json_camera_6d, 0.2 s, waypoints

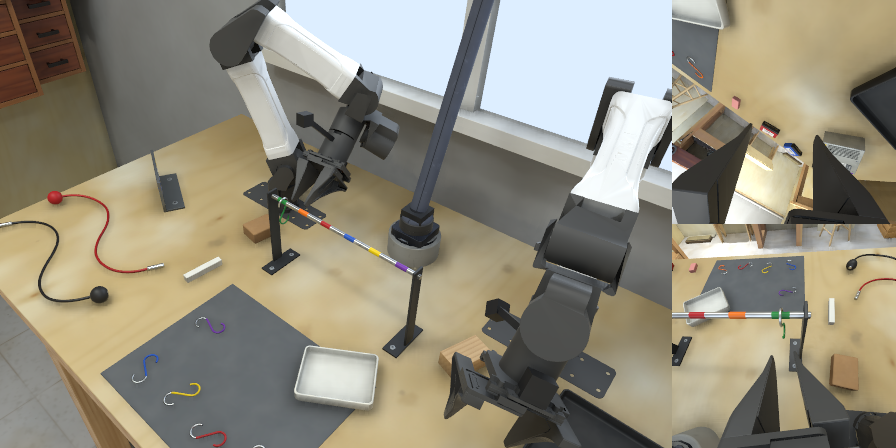R -62 -47 950, -43 90 -11, -86 -37 35, 24. L 170 236 625, -40 89 21, 91 41 -4, 75. Camera 1516, 1 -79 -61
{"right": {"position": [-0.062, -0.047, 0.950], "rotation": [-0.275, -0.242, -0.930, -0.862, -0.367, 0.351], "gripper": 0.024}, "left": {"position": [0.170, 0.236, 0.625], "rotation": [0.122, -0.177, 0.977, 0.909, 0.414, -0.039], "gripper": 0.075}}

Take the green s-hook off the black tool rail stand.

{"right": {"position": [-0.063, -0.042, 0.951], "rotation": [-0.299, -0.267, -0.916, -0.833, -0.396, 0.387], "gripper": 0.024}, "left": {"position": [0.170, 0.236, 0.625], "rotation": [0.122, -0.177, 0.977, 0.909, 0.414, -0.039], "gripper": 0.075}}
